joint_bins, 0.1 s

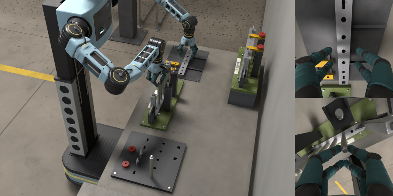R joints 62 23 -81 105 -117 95 16, 397 -29 149, 2 -3 -100, -45 -89 2, 9, tips 19 -11 130, 19 14 131, -19 5 128, -19 -5 128. L joints 55 62 -80 83 -104 67 22, 466 386 50, 0 0 -100, 100 -1 0, 50, tips 18 33 131, 19 -33 131, -19 -33 131, -19 33 131. Torso joints 808. Base. Camera 779 -1359 1319, -23 70 -68, 95 31 0

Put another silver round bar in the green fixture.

128 128 128 128 128 128 128 24 128 127 128 128 131 128 128 129 128 128 125 128 128 128 128 128 128 128 128 114 128 128 128 128 128 128 128 128 128 128 128 128 128 128 128 128
